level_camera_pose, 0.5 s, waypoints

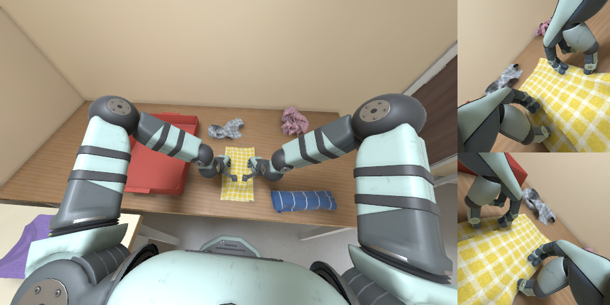R 103 622 330, -12 99 -1, -8 0 100, 34, tips 12 16 104, 20 63 105, 5 62 105, -8 34 56. L -10 622 337, 12 99 -2, -23 0 -97, 34, tips 12 -16 105, 20 -62 105, 6 -63 105, -9 -34 56. Base. Head 5 55. Camera 639, 0 82 57, 100 0 0
R526655333488599499492500600034t500500500i500500500m500500500r500500500 L497656334512599498477500403034t500500500i500500500m500500500r500500500 B500500500 E500500

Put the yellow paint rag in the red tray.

R525656332488599499492500600034i501499500r500500499 L498656334512599497477500403034t501500500r500500499
